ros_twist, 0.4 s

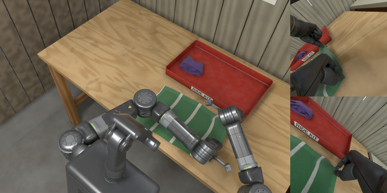R 635 -160 869, 0 0 -100, 100 -2 0, 0, tips 15 38 125, 16 54 126, 6 45 63, -10 43 56, -22 42 51. L 469 -187 817, 0 0 -100, -100 1 0, 0, tips 15 -35 125, 17 -52 126, 7 -44 73, -10 -40 66, -21 -39 59. Base. Camera -126 -295 1968, 46 38 -80, 64 -77 0

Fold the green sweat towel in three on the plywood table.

right_twist: {linear: {x: 0.001, y: -0.001, z: -0.001}, angular: {x: 0.00, y: 0.00, z: 0.00}}
right_gripper: {position: 0.000}
right_thumb: {thumb_x: 0.000, thumb_y: 0.000, thumb_z: 0.000}
right_index: {index_x: 0.000, index_y: 0.000, index_z: 0.000}
right_middle: {middle_x: 0.000, middle_y: 0.000, middle_z: 0.000}
right_ring: {ring_x: 0.000, ring_y: 0.000, ring_z: 0.000}
right_little: {little_x: 0.000, little_y: 0.000, little_z: 0.000}
left_twist: {linear: {x: -0.009, y: 0.028, z: 0.086}, angular: {x: 0.00, y: 0.00, z: 0.00}}
left_gripper: {position: 0.000}
left_thumb: {thumb_x: 0.005, thumb_y: -0.033, thumb_z: -0.020}
left_index: {index_x: 0.007, index_y: 0.032, index_z: -0.020}
left_middle: {middle_x: 0.000, middle_y: 0.000, middle_z: -0.009}
left_ring: {ring_x: 0.000, ring_y: 0.000, ring_z: -0.005}
left_little: {little_x: 0.002, little_y: -0.003, little_z: -0.005}
cmd_vel: {linear: {x: 0.000, y: 0.000}, angular: {z: 0.000}}
